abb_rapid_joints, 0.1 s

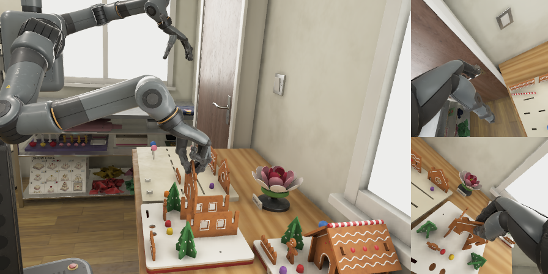R joints -24 44 40 110 58 -71 -7, 379 -621 194, 3 -1 -100, 98 -19 3, 1, tips 17 37 124, 24 55 125, 6 55 125, -14 42 56. L joints 98 54 -70 88 -104 80 -124, 606 36 428, 0 0 -100, -100 0 0, 96, tips 17 13 122, 29 -106 123, 6 -107 125, -18 -107 121. Torso joints 770. Base. Camera 28 -1312 513, 46 84 -29, 88 -46 8
T_ROB_R: MoveAbsJ [-24.0,43.9,39.8,110.3,58.0,-71.2,-7.3], vmax, fine, tool0;
T_ROB_R: g_MoveTo 1.1;
T_ROB_R: Set_thumb [16.8,37.2,123.7];
T_ROB_R: Set_index [24.2,54.8,124.9];
T_ROB_R: Set_middle [5.6,54.7,124.5];
T_ROB_R: Set_ring [-13.5,42.2,56.3];
T_ROB_L: MoveAbsJ [98.0,54.4,-70.3,88.0,-104.2,79.6,-123.6], vmax, fine, tool0;
T_ROB_L: g_MoveTo 96.0;
T_ROB_L: Set_thumb [16.9,12.6,122.0];
T_ROB_L: Set_index [29.1,-106.0,123.5];
T_ROB_L: Set_middle [5.6,-106.9,124.6];
T_ROB_L: Set_ring [-18.0,-107.0,121.0];
Set_torso [770.1];
Set_base [0.0,0.0,0.0];

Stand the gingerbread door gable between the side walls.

T_ROB_R: MoveAbsJ [-24.0,43.7,39.6,110.4,57.4,-71.1,-6.7], vmax, fine, tool0;
T_ROB_R: g_MoveTo 0.0;
T_ROB_R: Set_thumb [17.9,50.1,118.9];
T_ROB_R: Set_index [23.2,48.1,122.3];
T_ROB_R: Set_middle [5.6,48.5,121.8];
T_ROB_R: Set_ring [-13.4,42.3,56.2];
